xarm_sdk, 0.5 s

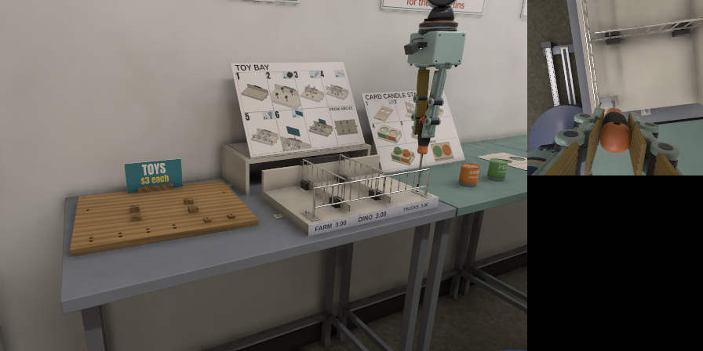R 348 -343 218, 0 0 -100, -26 -97 0, 31. Base. Camera 1182 393 411, -41 -86 -31, -90 43 0
arm.set_servo_cartesian([348.2, -342.9, 217.6, -179.9, 0.0, -15.1])
arm.set_gripper_position(148)
base.move(0.0, 0.0, 0.0)

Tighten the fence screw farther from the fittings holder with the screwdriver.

arm.set_servo_cartesian([351.0, -340.2, 217.9, -180.0, 0.1, 31.8])
arm.set_gripper_position(106)
base.move(-0.1, 0.0, 0.0)
